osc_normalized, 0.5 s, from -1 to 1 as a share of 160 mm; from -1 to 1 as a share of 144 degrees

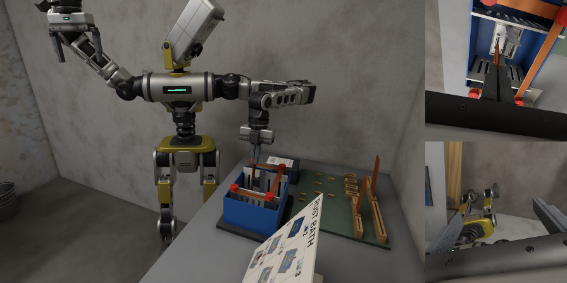R 314 -255 564, 0 0 -100, 0 -100 0, 110. L 329 297 214, 9 -5 -99, 41 91 0, 1. Base. Camera 1059 177 601, -92 -4 -39, -3 100 -2

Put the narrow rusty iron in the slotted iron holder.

[0.000, 0.000, 0.000, 0.000, 0.000, 0.000, -1.00, -0.014, 0.012, -0.103, 0.000, 0.000, 0.000, 1.00, 0.000, 0.000, 0.000]
